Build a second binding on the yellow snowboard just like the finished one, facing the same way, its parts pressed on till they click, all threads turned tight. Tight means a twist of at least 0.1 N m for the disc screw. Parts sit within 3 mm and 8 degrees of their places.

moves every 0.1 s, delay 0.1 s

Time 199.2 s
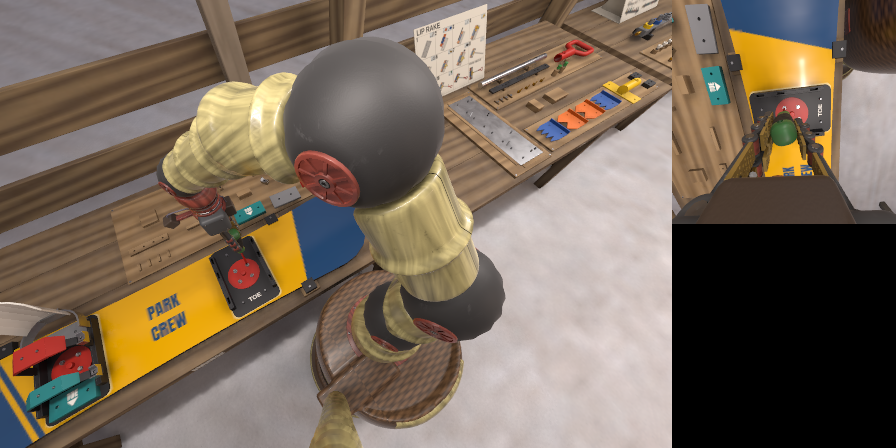C561 R430666328500600499554499416032e505534288

R496498503501447500500
R495498502501447501500
R495498501500447501500
R495498499500447501500
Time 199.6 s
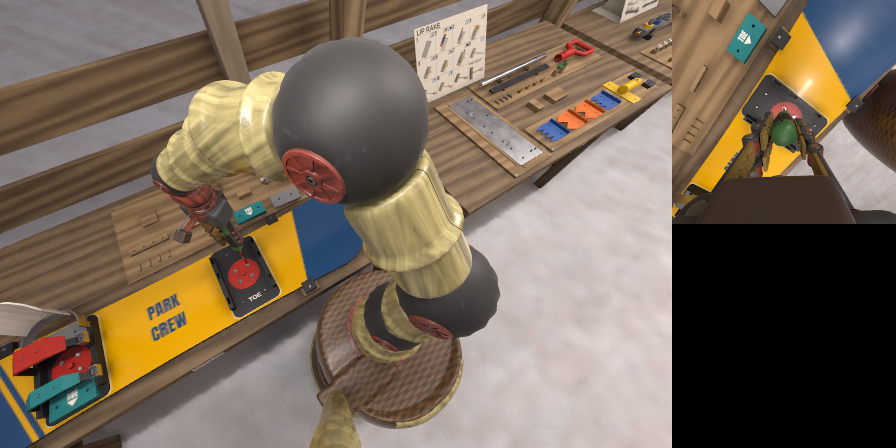C561 R428666329501600500595499469032e503535289

R496499498500447502500
R497499497500447501500
R497499496500447500500
R497499495500447500500
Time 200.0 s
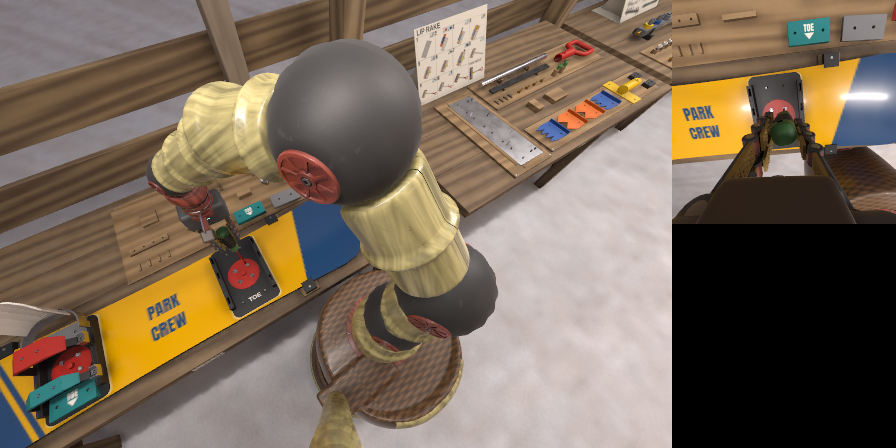C561 R426666329500600500589500546032e502535289

R498499494500446500500
R499499494500446500500
R501499494500447500500
R502499494500447500500
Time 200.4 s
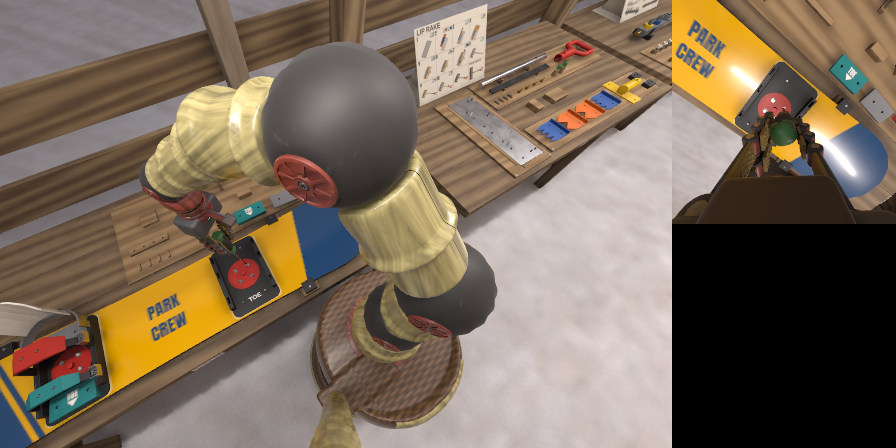C561 R424666326501600500519499598032e501535289

R503499493500447500500
R504499494500447500500
R506499495500447500500
R506499496500447500500
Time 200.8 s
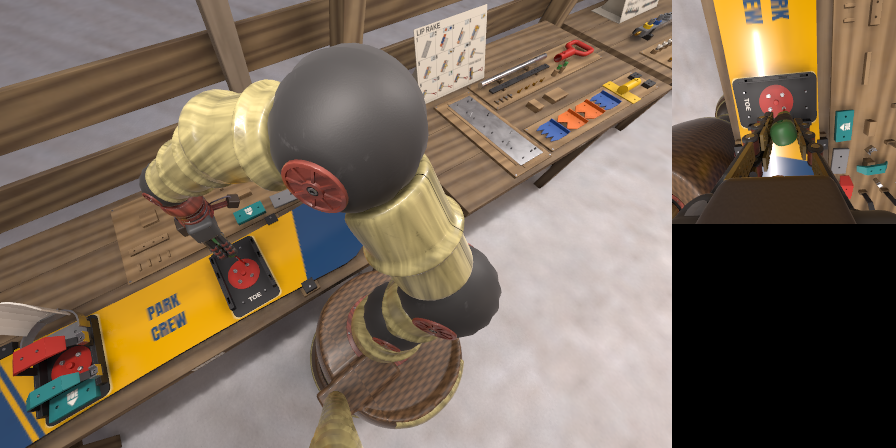C561 R425666324500600501443499582032e502535288

R507499496500447499500
R507499497500446499500
R507498499500446500500
R508497501500447500500
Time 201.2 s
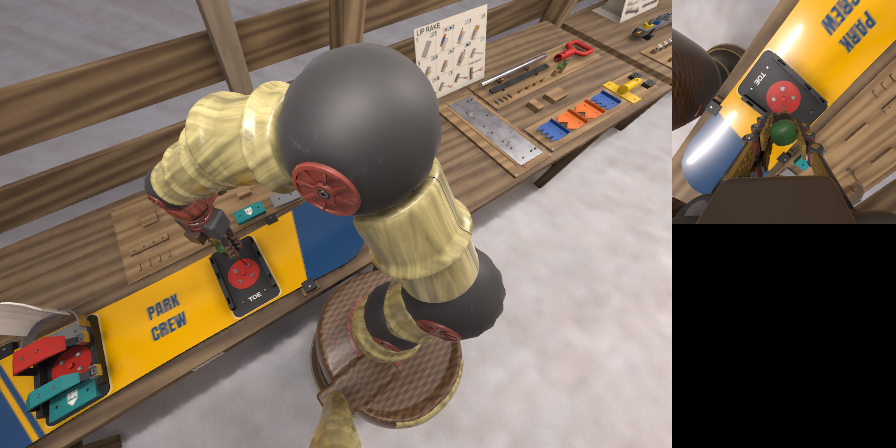C561 R427666322500600500401500516032e504534287

R508498501500451500500
R505502501500469500500
R502505500501492500500
R499504499500520499500
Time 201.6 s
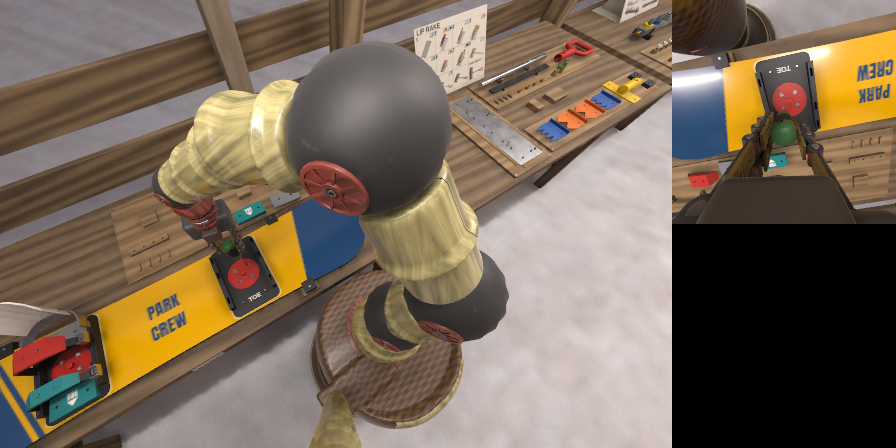C561 R429666323499600500408499461032e505534287

R497504499500542499500
R496504499500552500500
R496504500500554500500
R496504501500555501500
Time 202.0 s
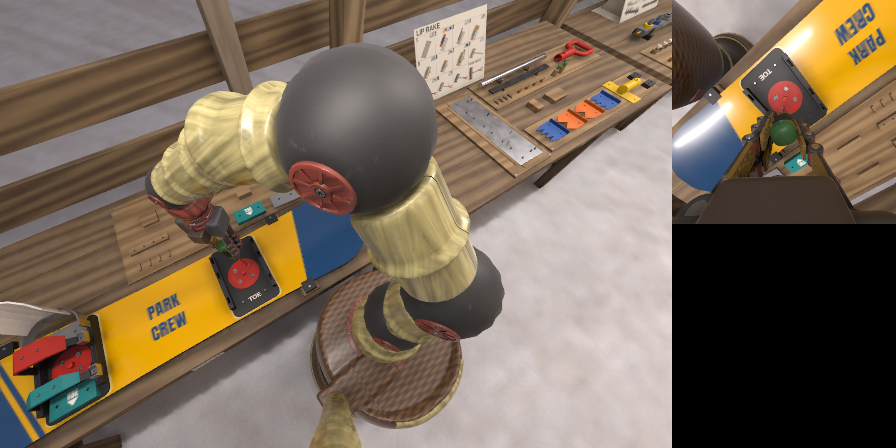C561 R427666323500600500400500510032e503534287

R497504502500555501500
R497504503500554501500
R497504504500554501500
R498504505500554501500
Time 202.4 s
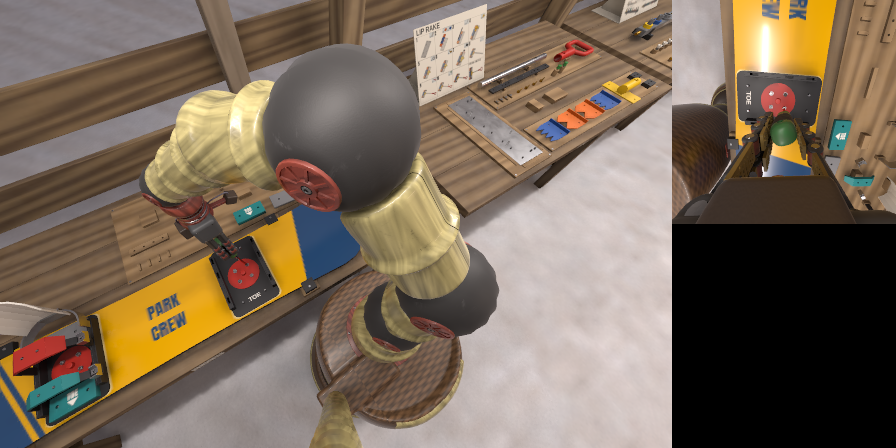C561 R424666324501600500445501584032e501535288

R500504506500555501500
R501504506501555501500
R502504506501554501500
R504504505501554502500
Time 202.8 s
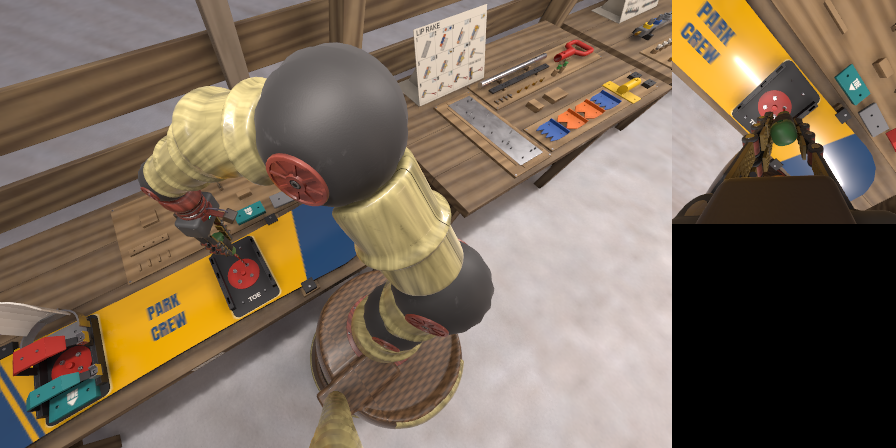C561 R424666326502600499522500598032e499536290

R505504505501555502500
R506504504501555501500
R506504504501555501500
R507504503501554501500
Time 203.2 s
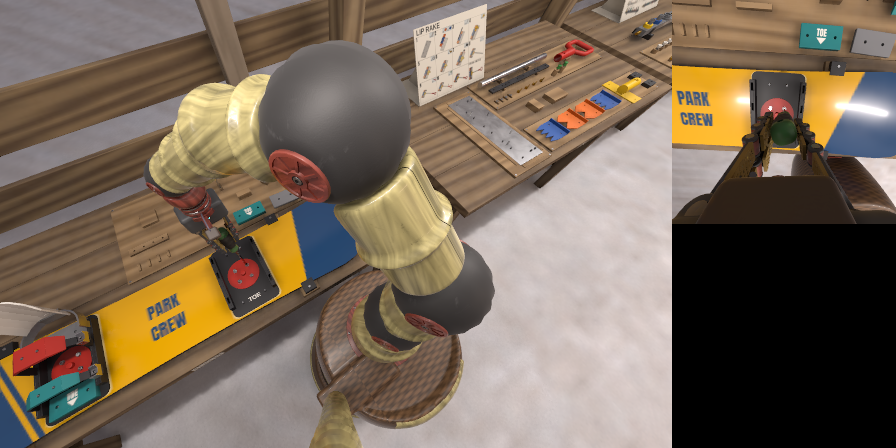C561 R425666329501600499579500561032e499536290

R507504501501554501500
R508504500501555501500
R508504499501555501500
R507504498501555502500
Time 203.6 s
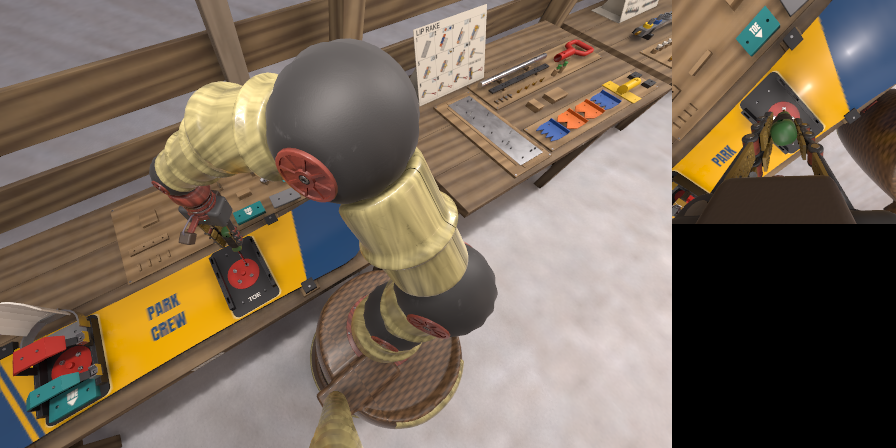C561 R427666329501600499597498476032e501535290

R507504497501555501500
R506504496501555501500
R505504496501551501500
R503504497501532501500
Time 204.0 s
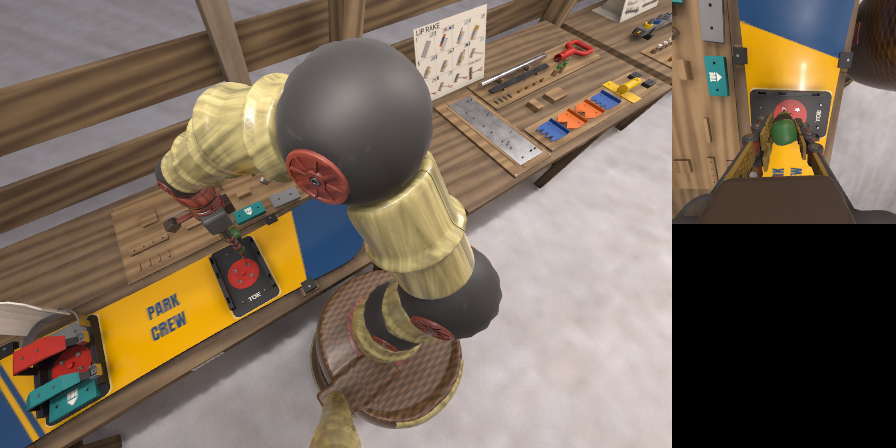C561 R429666328501600499559498419032e502535289

R501504499502512501500
R501504500502503501500
hold
hold
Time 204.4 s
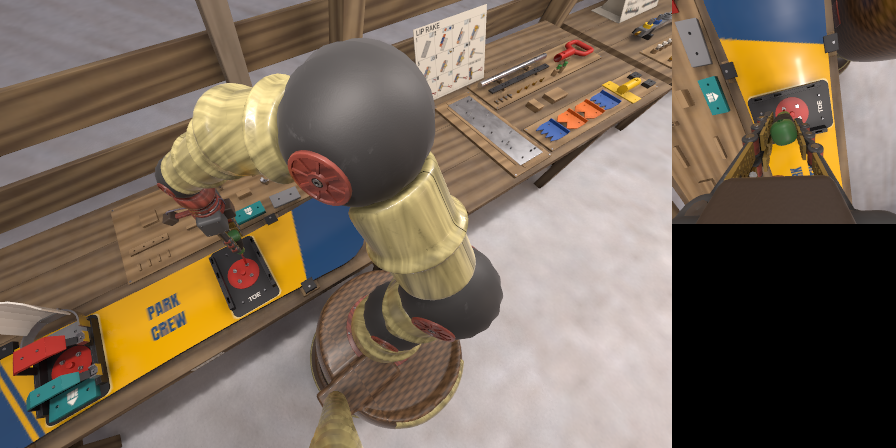C561 R430666328501600498534498406032e503535289

R501500501
R500497502502497502500
R499496504502479502500
R497496505502459502500
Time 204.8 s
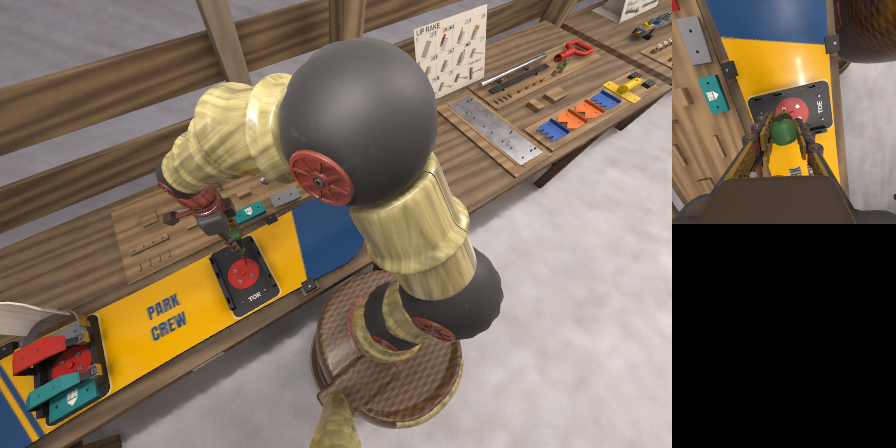C561 R430666328501600498536498407032e504534289

R496498504502449501500
R496498502501447500500
R495498501500447500500
R495498500500447500500
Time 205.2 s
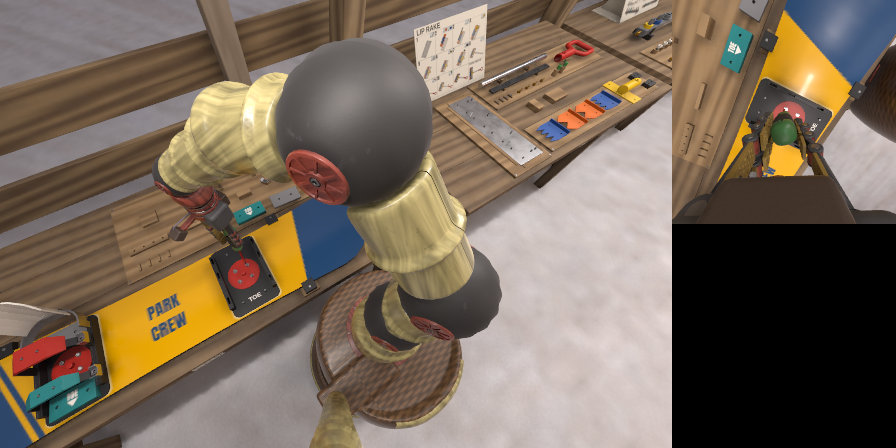C561 R428666329500600500592500460032e503535289

R496498499500447500500
R496498497500447500500
R496498496500447500500
R497498495500446500500
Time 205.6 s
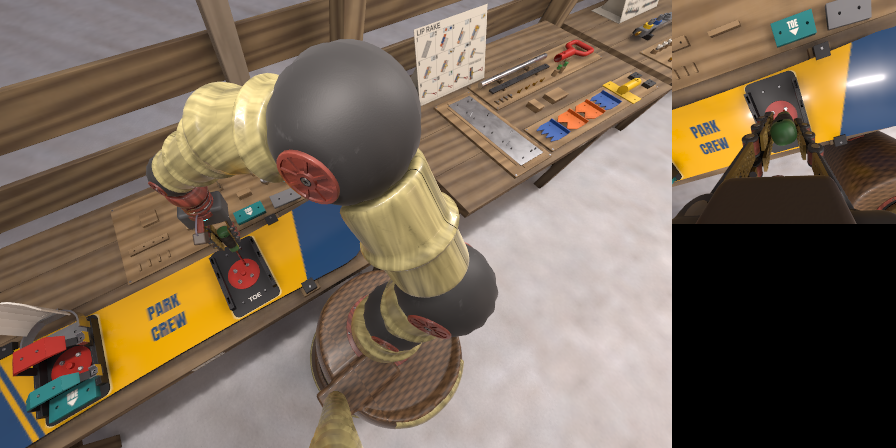C561 R426666329500600500596500528032e502535289

R498499495500446500500
R499499494500447500500
R500498494500447500500
R502498493500447500500
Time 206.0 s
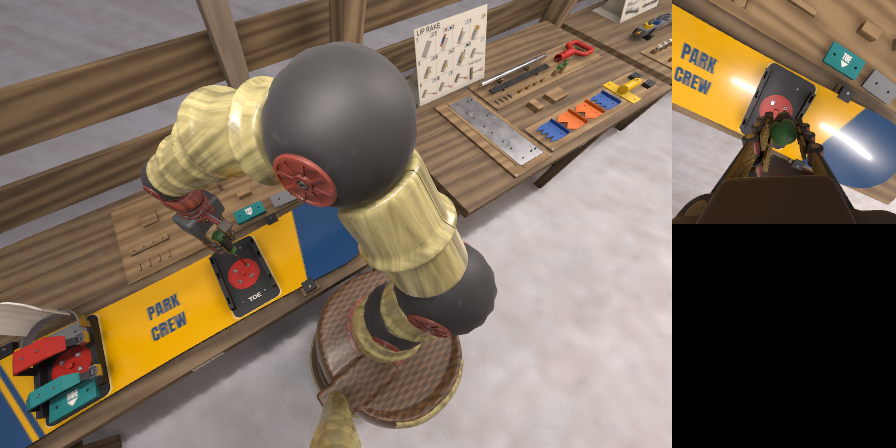C561 R424666326500600500538500592032e501535289

R503498494500447500500
R504498494500447500500
R505498494500447500500
R506498495500446500500
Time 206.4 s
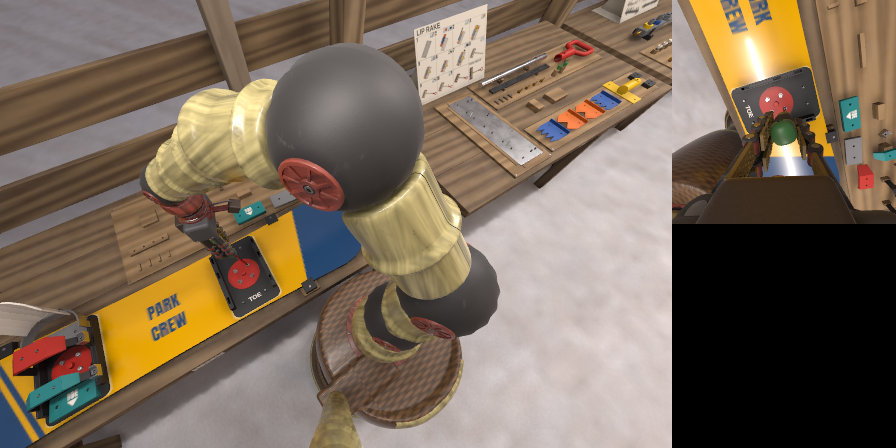C561 R425666324500600500470500595032e502535288

R507498496501446500500
R507498498501447500500
R507499499500447500500
R508499500500447500500
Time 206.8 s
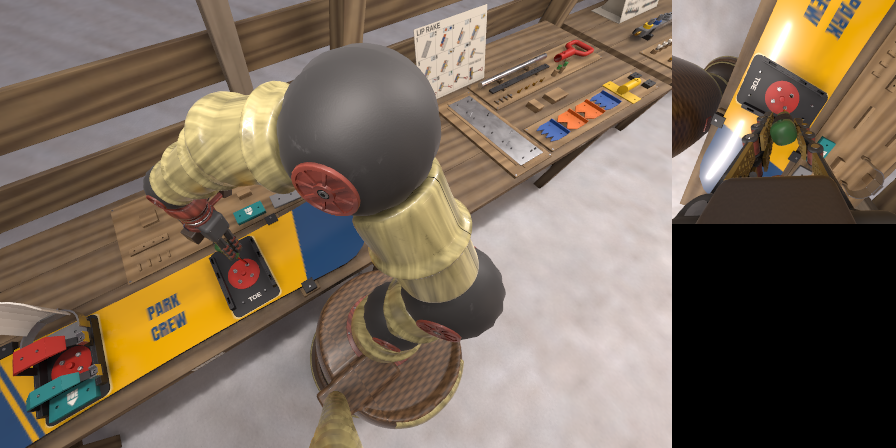C561 R427666323500600501407500536032e504534287

R508498501500447500500
R507499502500450500500
R504502501500469500500
R502505500500493500500
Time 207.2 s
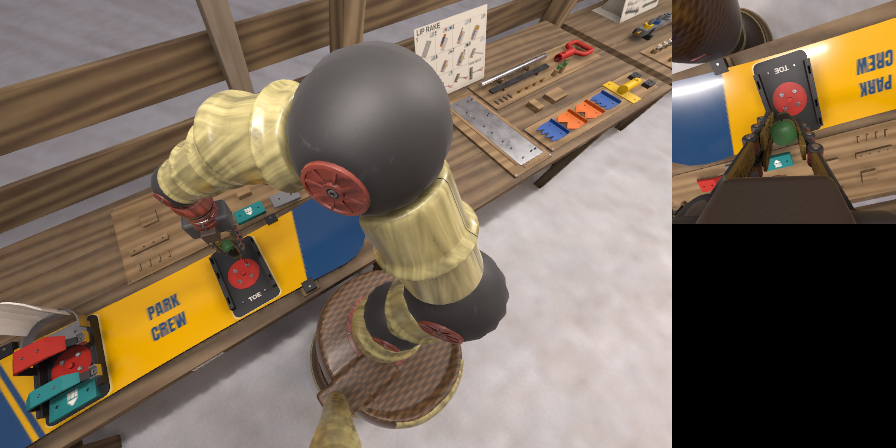C561 R429666323500600500407500464032e505534286

R499506499500522500500
R496506498500545500500
R495506498500555500500
R495506499500557501500
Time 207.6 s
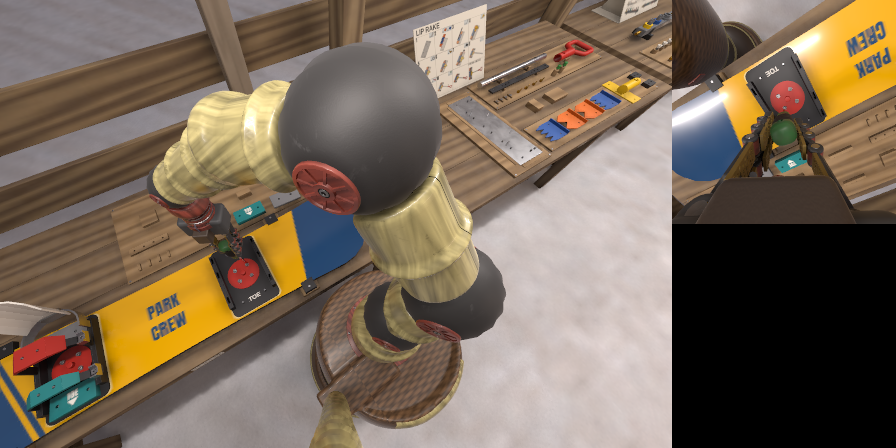C561 R427666323501600500400501503032e503534287

R496506501500558501500
R497506502499558501500
R497506503499558501500
R498506503499559501500
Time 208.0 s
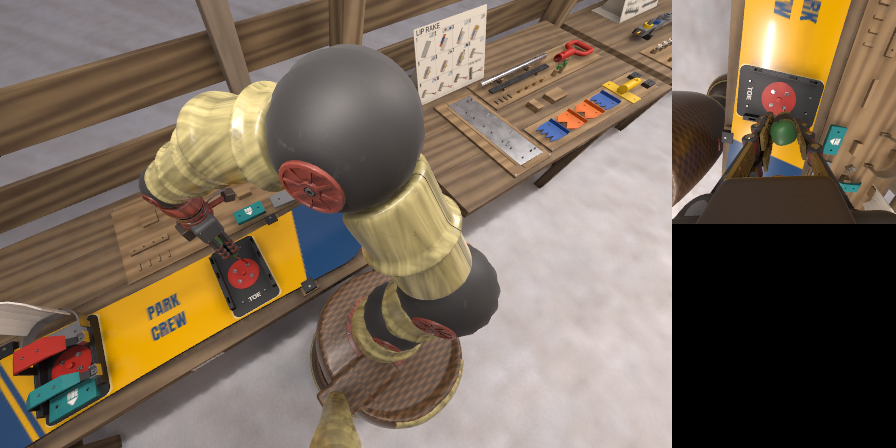C561 R425666324501600501436500577032e501535288

R499506504499559501500
R501506505499558501500
R503506505499558501500
R504506504499558502500
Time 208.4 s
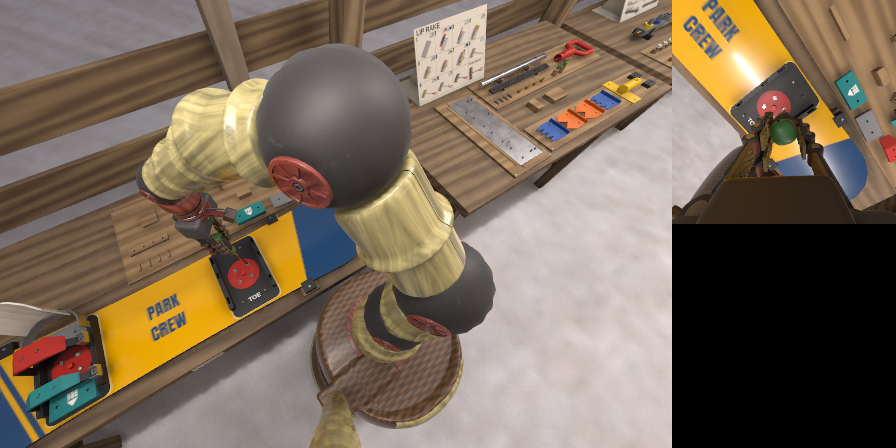C561 R423666326501600501516499599032e499535289

R504506504499559502500
R505506504499559502500
R506506503499558502500
R507506502499558503500
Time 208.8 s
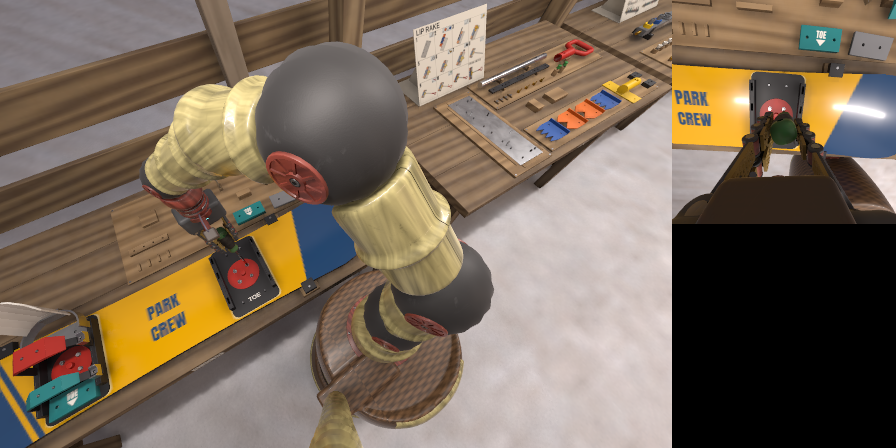C561 R424666329502600501585498553032e499536290

R507506501500559503500
R507506500500559503500
R507506499500559503500
R506506499501555503500
